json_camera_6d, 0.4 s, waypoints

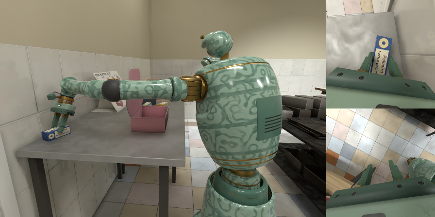R 390 -174 1462, 26 88 40, 56 20 -81, 46. L -488 95 828, -21 96 -17, -89 -11 45, 41. Base. Camera 1131, 0 -97 -25
{"right": {"position": [0.390, -0.174, 1.462], "rotation": [0.789, -0.429, 0.440, 0.558, 0.198, -0.806], "gripper": 0.046}, "left": {"position": [-0.488, 0.095, 0.828], "rotation": [-0.417, -0.244, -0.876, -0.885, -0.108, 0.452], "gripper": 0.041}, "base": [0.000, 0.000, 0.000]}

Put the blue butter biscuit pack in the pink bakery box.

{"right": {"position": [0.390, -0.174, 1.462], "rotation": [0.789, -0.429, 0.440, 0.558, 0.198, -0.806], "gripper": 0.046}, "left": {"position": [-0.484, 0.058, 0.818], "rotation": [-0.425, -0.243, -0.872, -0.881, -0.110, 0.460], "gripper": 0.035}, "base": [0.000, 0.000, 0.001]}
